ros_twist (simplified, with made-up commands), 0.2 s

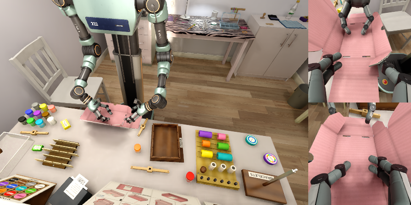R 365 -13 22, 11 73 -68, 99 -2 15, 39, tips 0 -28 145, 12 28 147, -12 27 146. L 347 127 43, 7 -79 -61, -99 2 -13, 81, tips 0 50 146, 12 -47 147, -12 -48 147. Base. Camera 905 373 817, -66 -10 -74, -16 99 1

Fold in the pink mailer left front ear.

right_twist: {linear: {x: 0.000, y: 0.000, z: 0.000}, angular: {x: 0.00, y: 0.00, z: 0.00}}
right_gripper: {position: 0.041}
right_thumb: {thumb_x: 0.000, thumb_y: 0.000, thumb_z: 0.000}
right_index: {index_x: 0.000, index_y: 0.000, index_z: 0.000}
right_middle: {middle_x: 0.000, middle_y: 0.000, middle_z: 0.000}
left_twist: {linear: {x: 0.036, y: -0.084, z: 0.027}, angular: {x: 0.00, y: 0.23, z: 0.00}}
left_gripper: {position: 0.080}
left_thumb: {thumb_x: 0.000, thumb_y: 0.000, thumb_z: 0.000}
left_index: {index_x: 0.000, index_y: 0.000, index_z: 0.000}
left_middle: {middle_x: 0.000, middle_y: 0.000, middle_z: 0.000}
cmd_vel: {linear: {x: 0.000, y: 0.000}, angular: {z: 0.00}}
